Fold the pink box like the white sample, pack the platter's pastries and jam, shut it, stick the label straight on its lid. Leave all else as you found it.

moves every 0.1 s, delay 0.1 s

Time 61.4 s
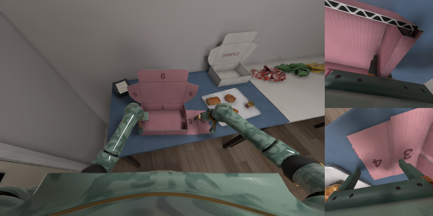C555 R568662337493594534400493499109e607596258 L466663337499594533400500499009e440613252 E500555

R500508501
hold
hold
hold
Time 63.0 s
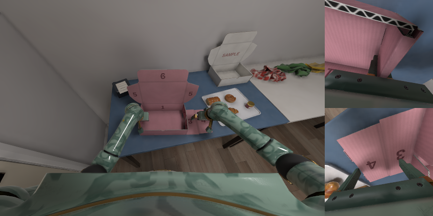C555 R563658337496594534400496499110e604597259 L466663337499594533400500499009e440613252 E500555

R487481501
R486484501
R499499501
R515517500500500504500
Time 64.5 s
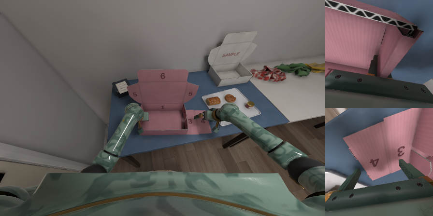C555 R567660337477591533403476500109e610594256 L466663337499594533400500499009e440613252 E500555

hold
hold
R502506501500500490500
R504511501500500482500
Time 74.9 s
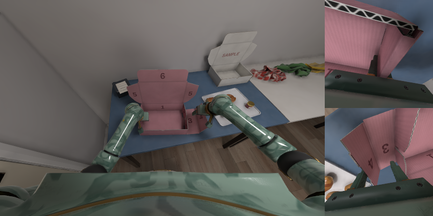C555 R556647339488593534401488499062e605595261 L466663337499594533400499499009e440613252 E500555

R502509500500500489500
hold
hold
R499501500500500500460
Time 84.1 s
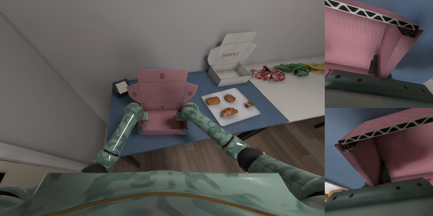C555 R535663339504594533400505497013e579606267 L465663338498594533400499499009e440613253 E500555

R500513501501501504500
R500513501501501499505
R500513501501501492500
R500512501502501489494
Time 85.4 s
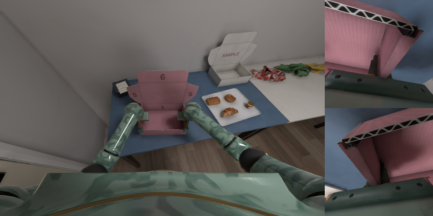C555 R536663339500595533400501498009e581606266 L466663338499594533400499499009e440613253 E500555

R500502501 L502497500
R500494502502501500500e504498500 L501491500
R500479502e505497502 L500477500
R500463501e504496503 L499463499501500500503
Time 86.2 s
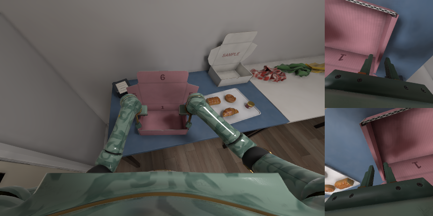C555 R536643338500594534400500499028e584604267 L466643337499594534400500498034e446613252 E500555

R551486476498517501500 L466473494
R556497473498527502522 L457483492500500500503e489501498
R558502472498532502500 L451489491e483502497
R559502472498534502512 L451491491499500501503e484502498
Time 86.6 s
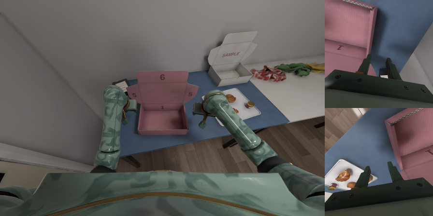C555 R555634329506595532403498522050e594604257 L453630335500594535400500498041e447613252 E500555

R560503471498534502500 L452491491
R559503471497533502512 L456491493
R559502471497533501500 L472494495
R558502471497533501504 L490498498
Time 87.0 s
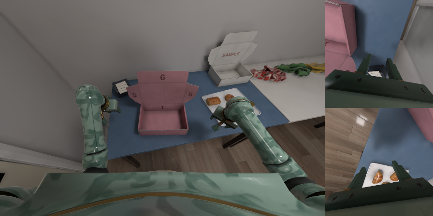C555 R580635318516596524424496565074e604602243 L432626331499594534400500499044e441613252 E500555

R558502470498533502500
R558502470498534502500
R558502470497533502500
R557502470497533502500e510489479
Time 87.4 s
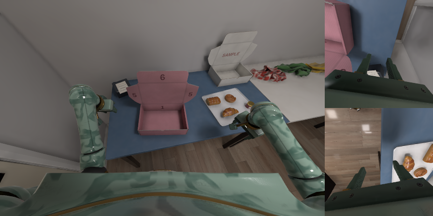C555 R605636305522597512464497593078e612597231 L430626331499594534400500498044e440613252 E500555

R556502470498533501500e507491482
R553501472498531501500e506492486
R533501482498520501500
R512500493
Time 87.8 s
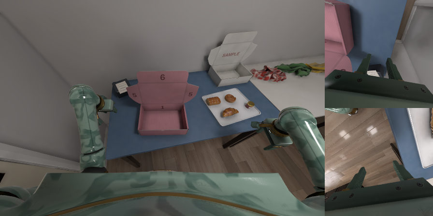C555 R628637294521598498511500599078e615593223 L430626331499594534400500498044e440613252 E500555

hold
hold
hold
hold
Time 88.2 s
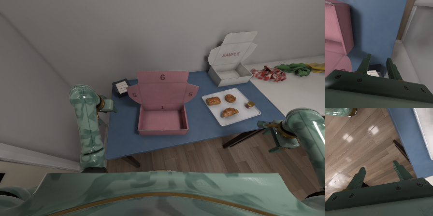C555 R631637292521598496517501598078e616592223 L430626331499594534400499498044e440613252 E500555

L499500499
hold
R500500499 L500500499
hold
hold
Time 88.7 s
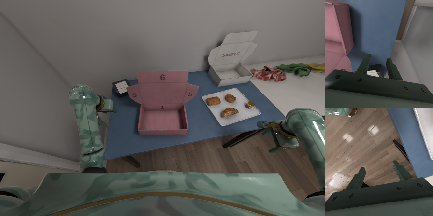C555 R631637292521598496517501598078e616592223 L430626330499594534400499498044e440613252 E500555

hold
B500498504
B500494514
B501487529
R501500500 B501480544
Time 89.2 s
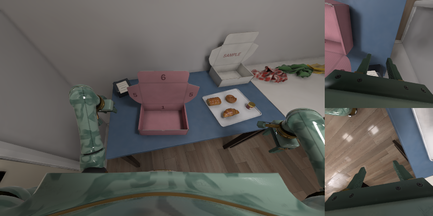C555 R631637292521598496517501598078e616592223 L430626330499594534400500498044e441613252 E500555

B502475557
B502471565
B503469570
B503469572
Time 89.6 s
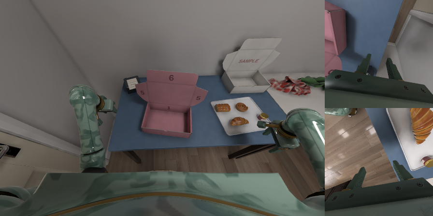C555 R631637292521598496517501598078e616592223 L430626330499594534400500498044e440613252 E500555

B503470570
B502472563
B502476554
B501482541
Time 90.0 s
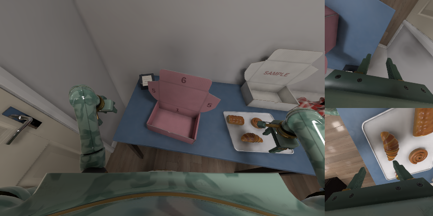C555 R631637292521598496517501598078e616592223 L430626330499594534400500498044e440613252 E500555

B501488526
B500495511
hold
hold
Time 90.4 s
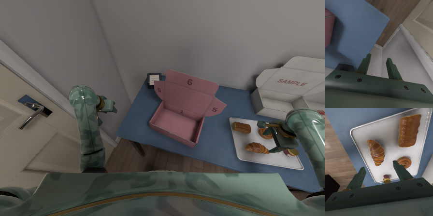C555 R631637292521598496517501598078e616592222 L430626330499594534400499498044e440613252 E500555

hold
hold
R502519498
R503537497
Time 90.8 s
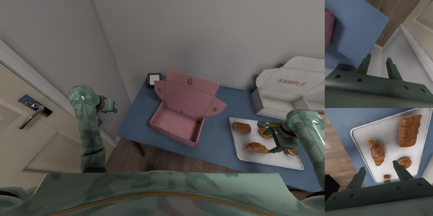C555 R631637292521598496517501598078e616592222 L430626330499594534400499498044e440613252 E500555

R503545498501499500500
R502543499
R500536499
R499527500
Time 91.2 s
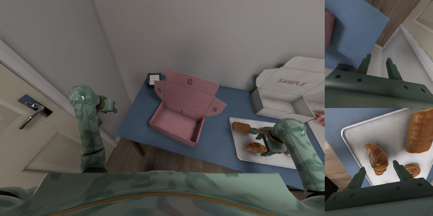C555 R633654291520598496517500599078e610597222 L430626330499594534400499498044e440613252 E500555

R499517500
R500509500
hold
hold
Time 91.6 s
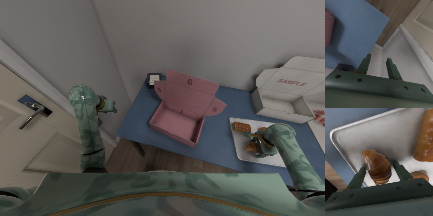C555 R633662291521598497517500599078e608599222 L430626330499594534400499498044e440613252 E500555

hold
R500500499500500500497
R500500499500500500496
R500500500500500500497
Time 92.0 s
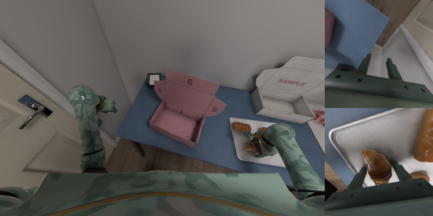C555 R633662291521598497517500599074e608599222 L430626330499594534400499498044e440613252 E500555

hold
R499500500500500500497
hold
R500499499500500500497
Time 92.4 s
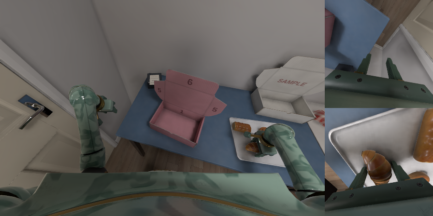C555 R632663291521598497517500599069e608599222 L430626330499594534400499498044e440613252 E500555

hold
R500500500500500500497
hold
R500500500500500500497
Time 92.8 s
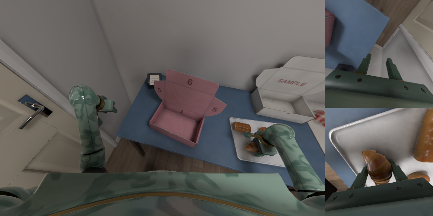C555 R633663291521598497517500599063e608599222 L430626330499594534400499498044e440613252 E500555

R500499500
R500499500500500500497
hold
R500500500500500500497
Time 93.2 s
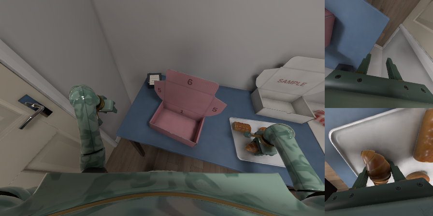C555 R633662291520598497517500599057e608599222 L430626330499594534400499498044e440613252 E500555

hold
hold
R500500500500500500497
hold
hold
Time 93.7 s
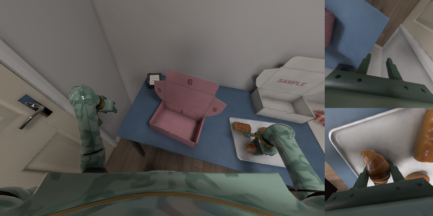C555 R633662291521598497517500599053e608599223 L430626330499594534400499498044e440613252 E500555

hold
R500500500500500500497
R500500500500500500496
R500500500500500500508
hold
R500500499500500500508
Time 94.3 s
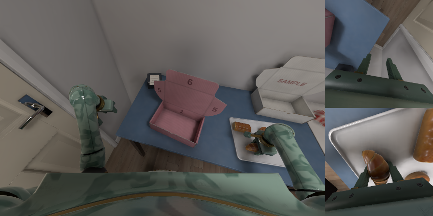C555 R633662291521598496517500599050e608599223 L430626330499594534400499498044e440613252 E500555

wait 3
R500498500
R500495500
R500488500
R500479500500500500508
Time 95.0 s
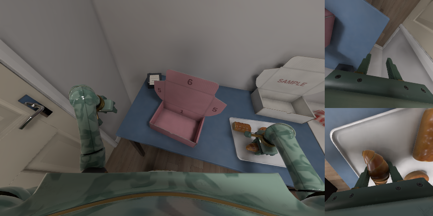C555 R633661291520598496517500599048e608599222 L430626330499594534400499498044e440613252 E500555

R500462500
R498448500
R488446502500495500500
R475453505500490500500
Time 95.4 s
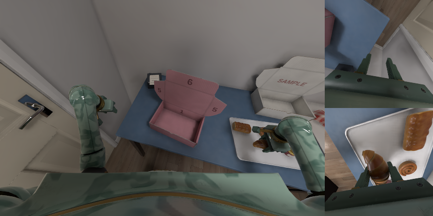C555 R631644291521598497516499599048e611596221 L430626330499594534400499498044e440613252 E500555

R460471509499485500500
R448488512499481500500
R441497513500479501500e497505515
R439499513500478501500e492510518
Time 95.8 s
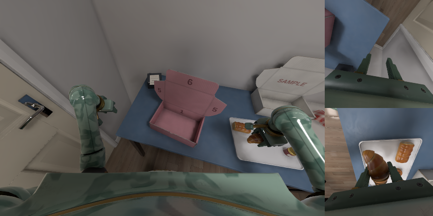C555 R613633295522598502492500600047e616593224 L430626330499594534400499498044e440613252 E500555

R439500513500478501500e489512523
R440500514500479501500e486513527
R440500517500479501500e486511533
R441499519500478500500e487507539
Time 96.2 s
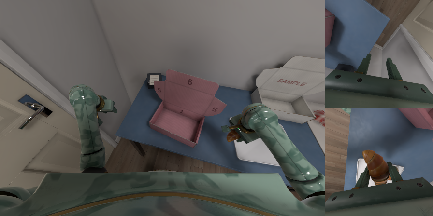C555 R588634300519598508461500592047e611597233 L430626330499594534400499498044e440613252 E500555

R442499523500478500500e488503544
R443499526500479501500e480505544
R444499527500479501500e476503544
R444499527500478501500e471503541
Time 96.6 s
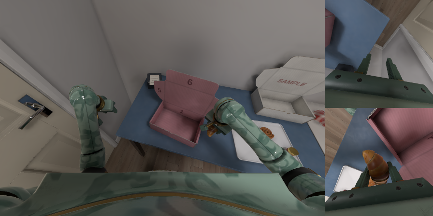C555 R564634310516598513435501576047e604600251 L430626330499594534400499498044e440613252 E500555

R444499527501478501500e464506536
R444499527501479501500e458507532
R444499527500482501500e455504530
R444498527500486500500
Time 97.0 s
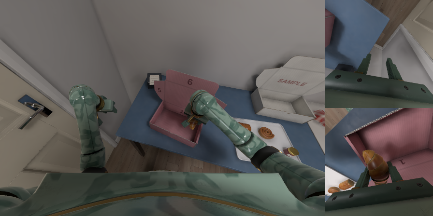C555 R540633322511598517415500552047e589602267 L430626330499594534400499498044e440613252 E500555

R444498527501492500500
R445499526
R445499526
R449499524
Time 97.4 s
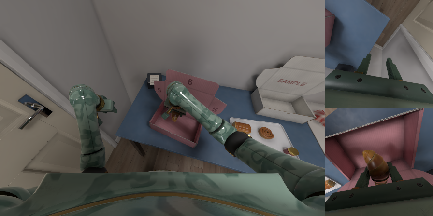C555 R517634333510598518410501544047e569600279 L430626330499594534400499498044e440613252 E500555

R467498515
hold
R499499501
R501500500
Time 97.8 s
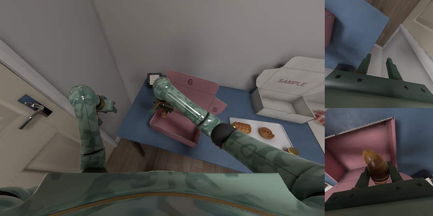C555 R506633338509598519410500544047e556595285 L430626330499594534400499498044e441613252 E500555

R500504500
R500523500
R500543499
R501553499
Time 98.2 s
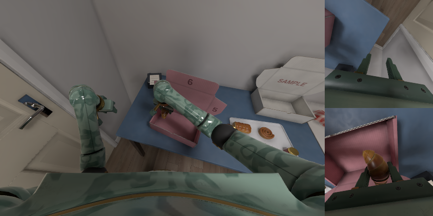C555 R506640338510598519410500544047e557596285 L430626330499594534400500498044e441613252 E500555

R500552500
R500540500
R499525499
R500514499
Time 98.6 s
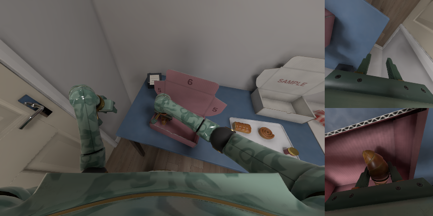C555 R506659338510598519410500544047e556598282 L430626330499594534400499498044e441613252 E500555

R500508499
R500504500
hold
hold
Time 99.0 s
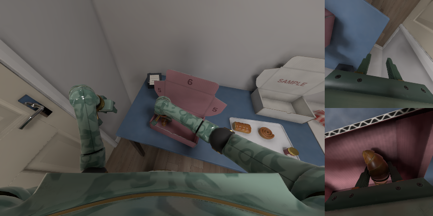C555 R506662338509598519410500544047e555598282 L430626330499594534400499498044e440613252 E500555

hold
hold
R500500499500500500513
hold
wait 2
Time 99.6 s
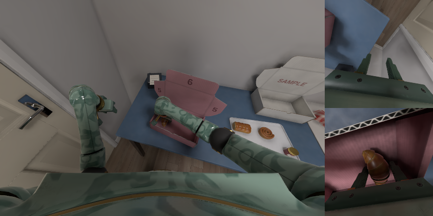C555 R506662338509598519410500544060e555598282 L430626330499594534400499498044e440613252 E500555

R501495500
R500471500e506497504
R501447499e508495505
R507436496e509497503
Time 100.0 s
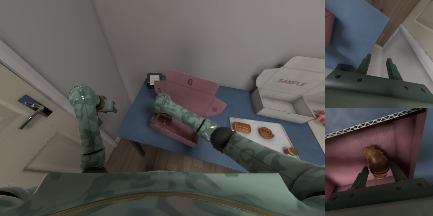C555 R506654338509598519410500544060e556598282 L430626330499594534400500498044e440613252 E500555

R516440492e512501500
R534461483e526508490
R551483475499501500507
R560495470499502500500
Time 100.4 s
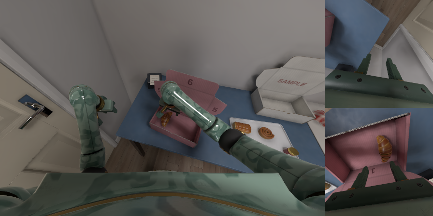C555 R516634333508598519410499543061e564599281 L430626330499594534400500498044e441613252 E500555

R562499469500505499506
R562500468500513499500
R562501468499522499505e553494471
R562501468499526499500e554487472
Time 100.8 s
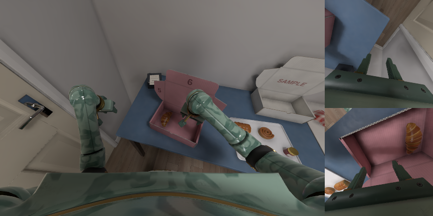C555 R542633320511598518417499555079e586603268 L430626330499594534400500498044e440613252 E500555

R562501468499527500504e551484468
R562501467499527500500e548481463
R563500469499527500500e545477460
R565501478499527499500e540474463
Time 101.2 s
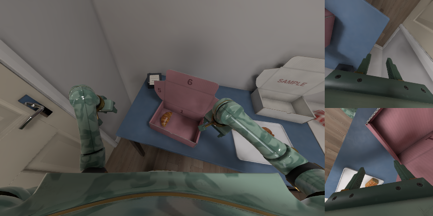C555 R568633306516598512444499583083e608596254 L430626330499594534400500498044e440613252 E500555

R567503488499527499500e533472469
R567504501500526500500e524476479
R565504512500526500500e515483491
R563504521500526499500e507491503
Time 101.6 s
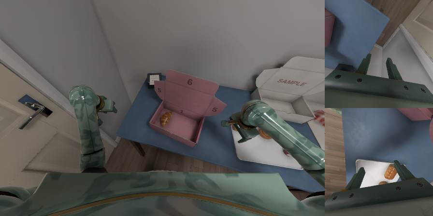C555 R596635304520598504480500598083e622585240 L430626330499594534400499498044e440613252 E500555

R561504527500526499500e500497514
R555503535500526500500e493502527
R546502539500524500500e488505536
R526501526500515499500
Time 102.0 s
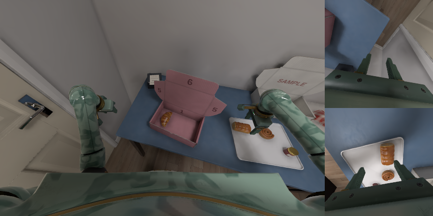C555 R621637317520598496519500598083e622584246 L430626330499594534400499498044e440613252 E500555

R509499510
R501498501
hold
hold
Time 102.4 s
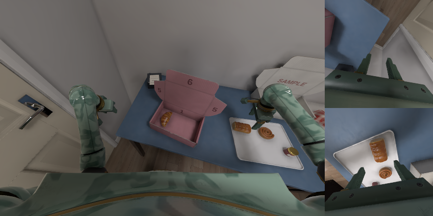C555 R626636321520598494527500596083e620584253 L430626330499594534400499498044e440613252 E500555

hold
R499500501
hold
hold
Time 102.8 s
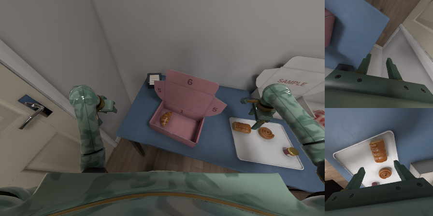C555 R625637322520598494527500596083e620584253 L430626330499594534400499498044e440613252 E500555

hold
R500518502500500500497
R501537504500500501496
R501545503
R500543501
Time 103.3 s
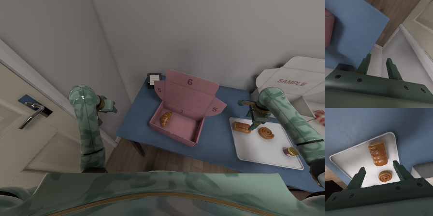C555 R626644323520598494527501596079e617587254 L430626330499594534400499498044e440613252 E500555

R500535500501499499500
R500526500
R500516500
R499509500
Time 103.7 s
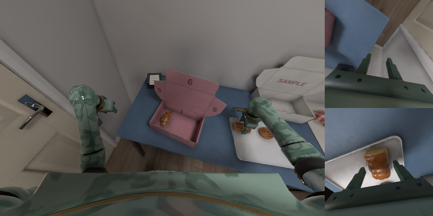C555 R626660323520598494526500596079e612592255 L430626330499594534400499498044e440613252 E500555

R500504500
hold
hold
R500499500500500500497
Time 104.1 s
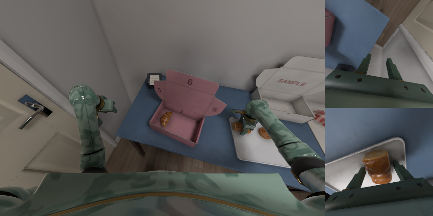C555 R626662323520598495526500596079e611593256 L430626330499594534400499498044e440613252 E500555

R500499499500500500496
hold
R500500500500500500497
hold
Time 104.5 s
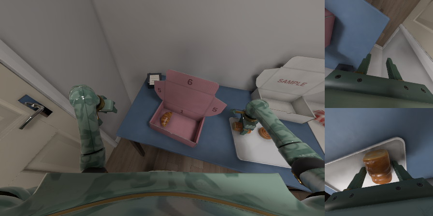C555 R626662323520598495526500596075e611593255 L430626330499594534400499498044e440613252 E500555

R500500500500500500497
hold
R500499499500500500497
hold
